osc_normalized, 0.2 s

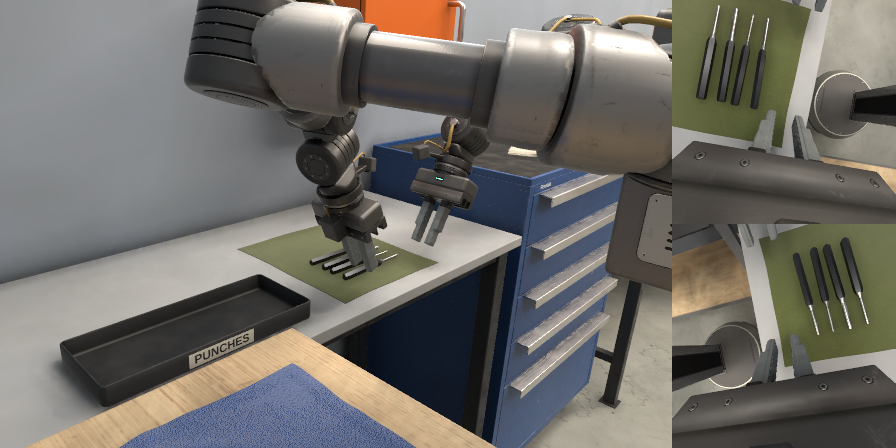R 499 -37 908, 2 50 -86, 100 -5 -1, 19. L 506 129 909, -2 -41 -91, -100 5 0, 24. Base. Camera -26 778 1267, 64 -70 -33, -73 -68 3

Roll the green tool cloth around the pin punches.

[-0.006, -0.004, 0.000, -0.003, -0.006, 0.000, 0.65, -0.004, -0.002, 0.000, 0.000, 0.000, 0.000, 0.56, 0.000, 0.000, 0.000]
